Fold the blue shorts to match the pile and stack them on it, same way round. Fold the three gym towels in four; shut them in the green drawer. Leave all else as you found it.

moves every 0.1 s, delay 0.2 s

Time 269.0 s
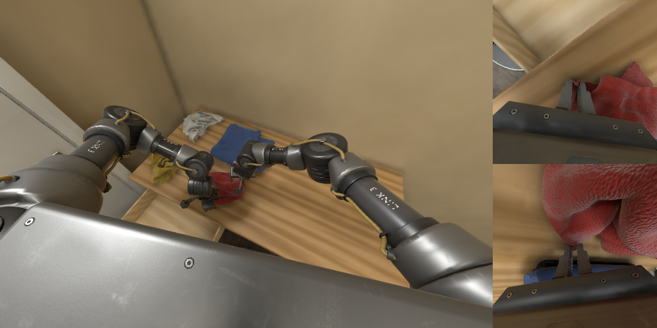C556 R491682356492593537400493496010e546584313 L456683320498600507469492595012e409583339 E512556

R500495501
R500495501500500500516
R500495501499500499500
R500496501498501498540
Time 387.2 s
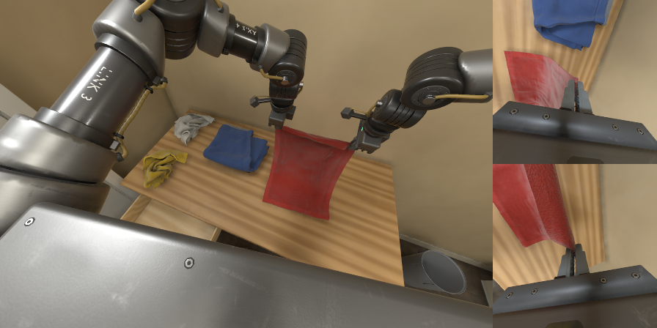C556 R590614347512595529535468588005e622518290 L528614372512595529536469588004e465520337 E512556

R507523516505500498500 L506523516505500498500e508518502
R506522515504500499500 L506522515505500498500
R505519514504500499500 L505520514504500498500e504521503
R504516512504500499500 L504517512503500499500e501524504
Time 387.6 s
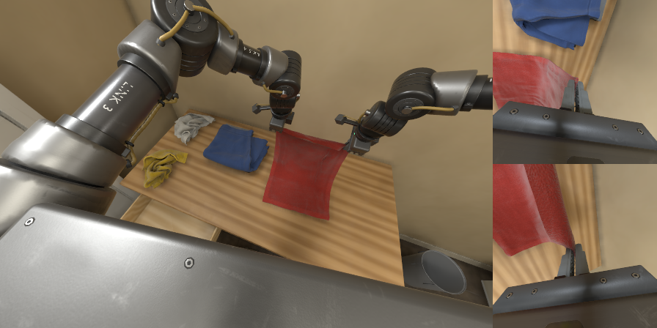C556 R593625355514593535535462586005e622530295 L531625380514592535535462586004e470531338 E512556

R503514509503500499500 L503514510503500499500e499522504
R503511507502500499500 L502511507e499515502
R502506504 L501506504e501509501
hold
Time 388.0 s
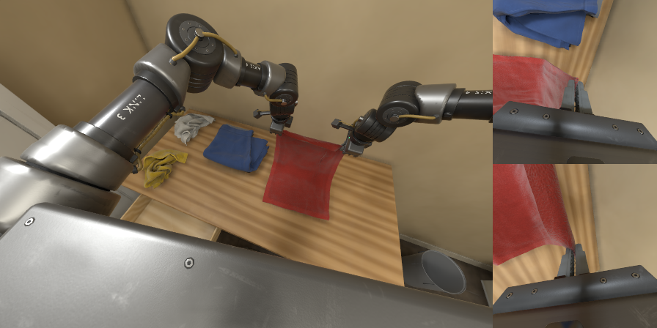C556 R595631359515591538534459584005e621534296 L533631384516591538534459584004e470538340 E512556

hold
hold
hold
hold
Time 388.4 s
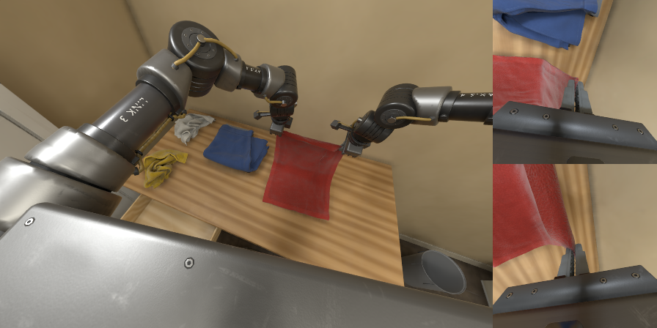C556 R595632360516591539534458584005e621536297 L533632385516591538534458584004e470540340 E512556

hold
hold
hold
hold
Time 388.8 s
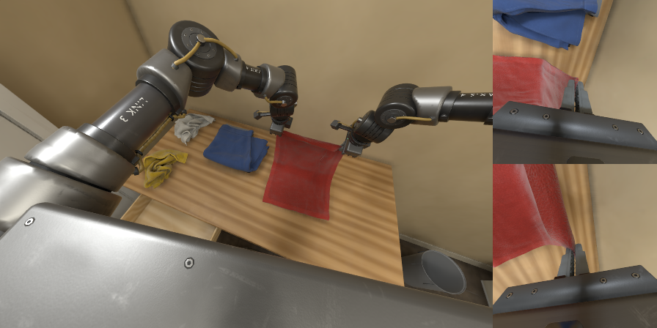C556 R595632359516591539534458584005e621536297 L533632385516591538534458584004e470540340 E512556

L500500500
hold
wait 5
R499500497 L499500495
R499501493500499500500 L498500488500499500500
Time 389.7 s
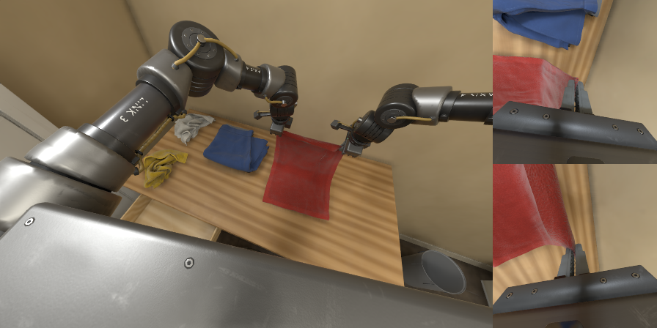C556 R595632359516591539534458584005e621536297 L533632385516591538534458584004e470540340 E512556

R500501489500498500500 L497501482500498500500
R500501487499498500500 L497501478499497500500
R500501485499498500500 L497502474499497501500
R499502484499497501500 L496503472499497501500
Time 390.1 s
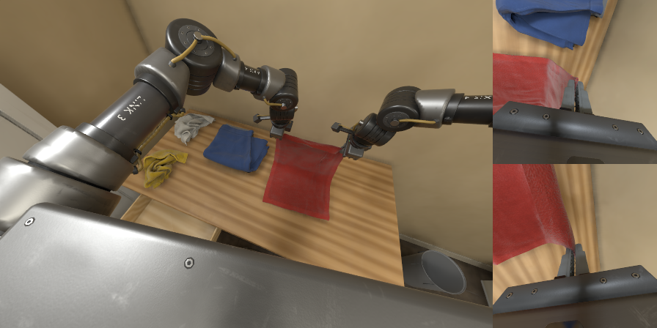C556 R595633356515591538533459585005e623536295 L532633379515591538533459585004e469540340 E512556

R499503482499497501500e511505491 L496504470498497501500e501495498
R498504481498497500500e512510490 L496504470498497501500
R497506479498498500500 L495507470498498501500
R496509478499498500500 L494509470
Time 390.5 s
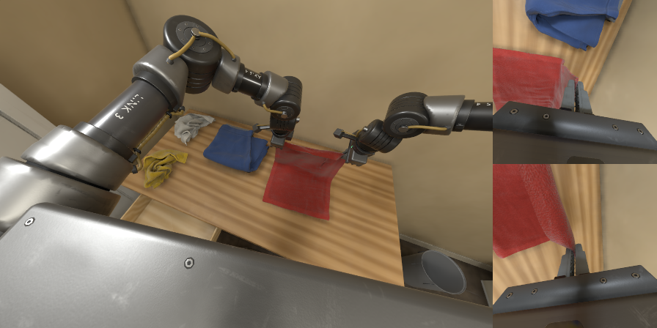C556 R595634350513592537530461587005e626536292 L531634368513592537530461587004e469538340 E512556

R494512477499499500500 L493512472498499500500
R493514475498499501500 L492514473
R492516475498500501500 L492516474498499501500
R493517475498500500500 L492518474498500501500
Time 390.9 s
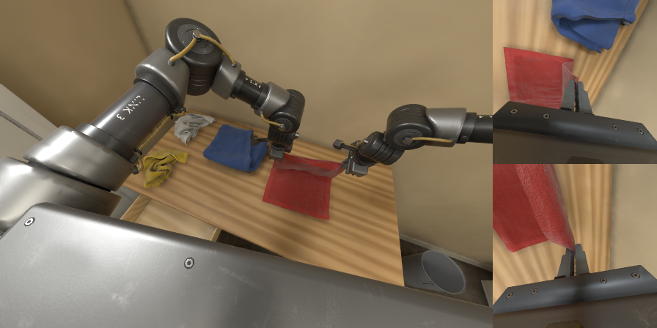C556 R592638339511593535528463589005e630541289 L528638354512593535528463589004e470540340 E512556

R493520475498500500500 L492520476498500501500
R493521477498499501500e499512502 L493521477e504513500
R493522479498499501500e499512503 L493522479498499500500e506513499
R493523480e499516502 L494523480
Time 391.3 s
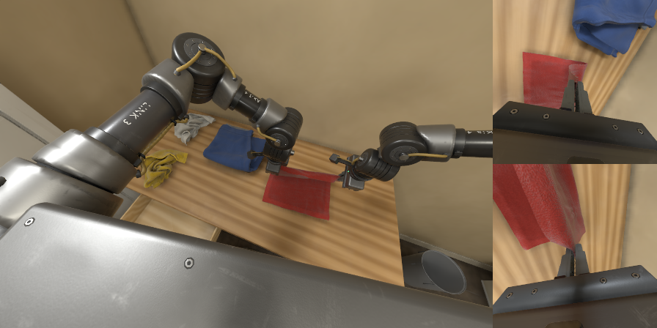C556 R590645330511594533529465589005e630545289 L525645346510594533529466589004e470545340 E512556

R494524481498500500500e501524500 L494524481498500501500
R494523482498500500500e503530496 L495524483498500501500
R495524484498500501500 L495524484498500501500
R495524485498500501500 L495524485498500500500e498528498
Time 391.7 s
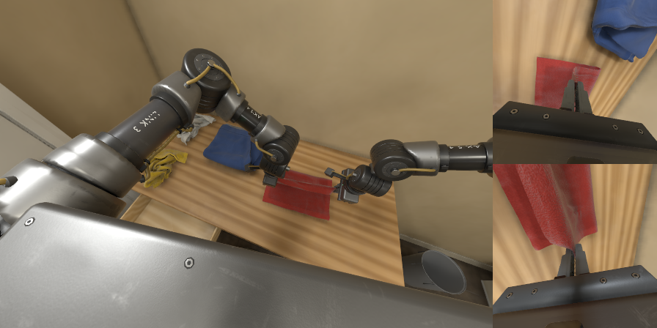C556 R587655322510595531529468590005e630552290 L523655337510595531529468590004e473551339 E512556

R496523487 L496524486498500500500e495530499
R496523488498499500500 L495523488e496528498
R496522490 L495522490499499501500
R496521491498500501500 L497520491498499501500
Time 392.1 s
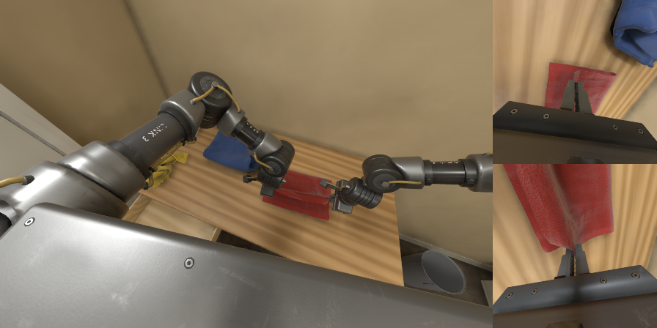C556 R585666316509596528529470591005e630564288 L521666331509596528529470591004e472564339 E512556

R498518492 L498518493
R499516493 L498517494499500500500
R498514495 L498514495
R498512496499500500500 L499512496499500500500e496514498
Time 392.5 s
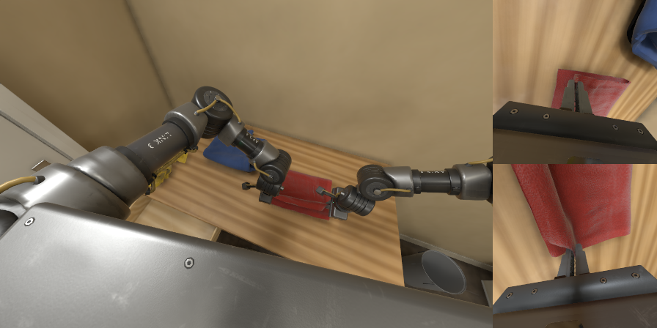C556 R584674312509596526529472591005e629570287 L519674328508596527529472592004e472571337 E512556

R499510497 L499510497e494515498
R499507498 L499508497e495513498
R499504498 Le496508499
hold
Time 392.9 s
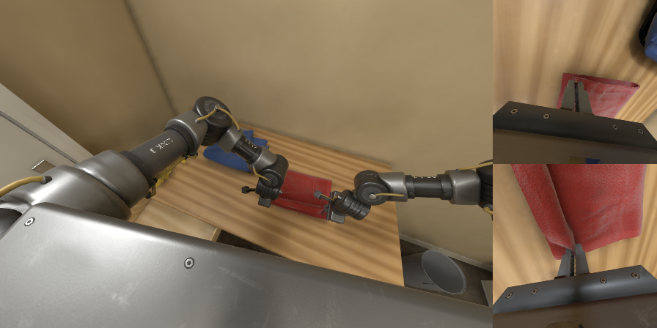C556 R584678311509596526530473592005e629573287 L519678326508596526529473592004e471576336 E512556

hold
hold
hold
R501500501499500500507 L500501501499500500508
R501501501499500500510 L500501501499500500510
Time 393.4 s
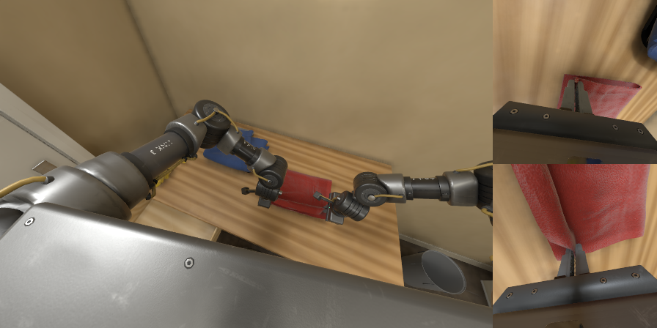C556 R583679311509596526530473592005e629574287 L519679326508596526529473592004e470578336 E512556

R500501501499500501504 L500501501499500500505
R500501501 L500501501498500501507
R501501501498500501500 L500501502
R501501502498500501513 L500501502498500501513
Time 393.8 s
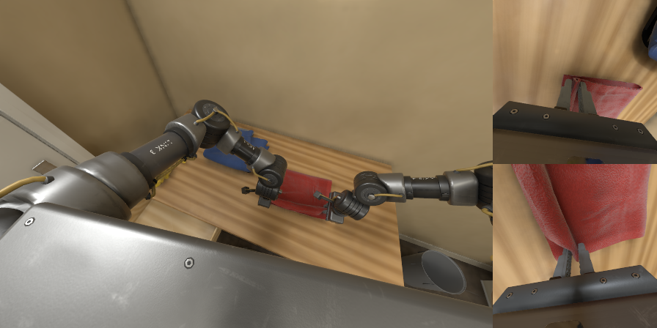C556 R584679311508597525530474592015e629574286 L519679326508597525529474592010e470578336 E512556

R501499503498500500500 L500499502
R501496503498500500519 L500496501498500500505
R501491502497500501500 L500491500497500499500
R500487502496500501506 L499486500497500498505
